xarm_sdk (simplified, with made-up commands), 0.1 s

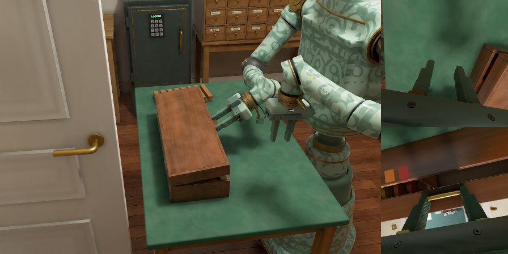R 482 -26 936, 82 -11 -55, 13 99 0, 50. L 376 221 1019, 6 -1 -100, 99 -13 6, 34. Base. Camera 899 1013 1657, -25 -80 -55, -96 29 0
right.set_servo_cartesian([482.2, -25.8, 935.6, 180.0, 56.3, 172.3])
right.set_gripper_position(386)
left.set_servo_cartesian([376.2, 221.3, 1019.5, 176.3, 0.2, 82.8])
left.set_gripper_position(263)
base.move(0.0, 0.0, 0.0)

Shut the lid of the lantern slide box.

right.set_servo_cartesian([479.4, -26.2, 923.6, 179.7, 55.7, 172.0])
right.set_gripper_position(350)
left.set_servo_cartesian([376.3, 221.1, 1019.4, 176.3, 0.2, 82.8])
base.move(0.0, -0.1, 0.0)
